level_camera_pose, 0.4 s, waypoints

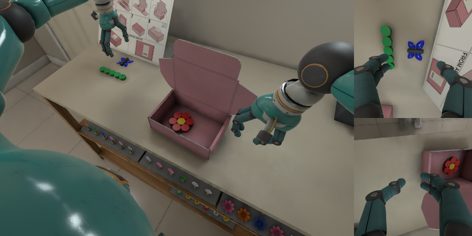R 166 409 235, -18 98 11, -82 -21 53, 31, tips 0 -25 146, 12 23 147, -12 23 147. L -282 460 731, 0 100 0, 48 0 88, 101, tips 0 60 146, 12 -58 147, -12 -59 147. Base. Camera 1320, -4 81 58, 100 4 0
R541602309482598511418479553031t500500500i500500500m500500500 L430615433500600500548500588101t500500500i500500500m500500500 B500500500

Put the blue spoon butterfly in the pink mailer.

L430624434498600501544500590089t500494500i500509500m500509500
